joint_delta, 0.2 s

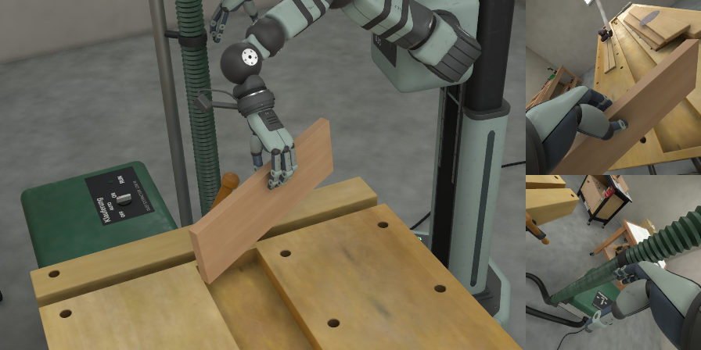R joints 149 7 70 98 70 -19 0, 470 1 222, 0 0 -100, 100 0 0, 81, tips 13 -10 103, 18 89 104, 3 90 105, -11 90 102. L joints 130 -8 -51 71 -6 -63 97, 531 491 173, 14 10 -98, 47 -88 -2, 13, tips 14 -26 104, 16 -53 106, 3 -52 105, -11 -50 102. Torso joints 657. Camera 762 1574 937, -17 -81 -56, -97 24 -6

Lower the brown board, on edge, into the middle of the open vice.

R500501501502500500501500 L489498515452477499461487t500478491i501515494m501506497r500502499
